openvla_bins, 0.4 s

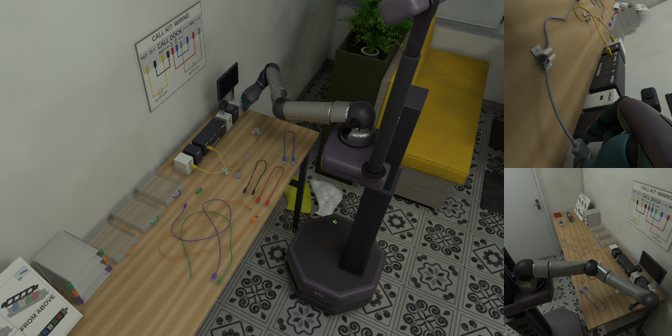R -31 -316 2036, -43 51 75, -48 57 -67, 7, tips 15 31 124, 17 61 125, 7 45 63, -11 43 55, -22 42 51. Base. Camera 2112, 0 -70 -72

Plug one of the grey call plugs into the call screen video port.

128 128 128 128 128 128 0 128 134 126 128 122 125 128 128 128 128 128 128 128 128 128 128 128 128
